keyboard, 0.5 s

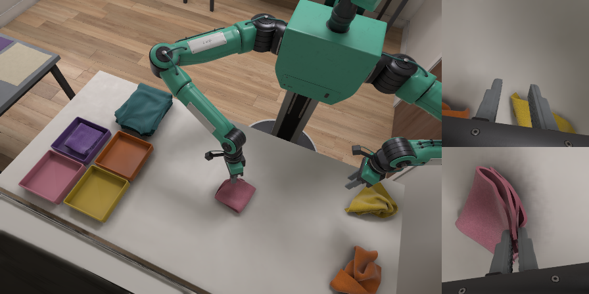R 89 987 422, 7 96 -29, -24 30 92, 8. L 504 867 368, -25 97 -5, 52 18 84, 34. Base. Camera 1049, 3 86 50, 100 -4 0

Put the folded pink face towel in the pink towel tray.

R> d3 r20 s8 i3 j1 x3
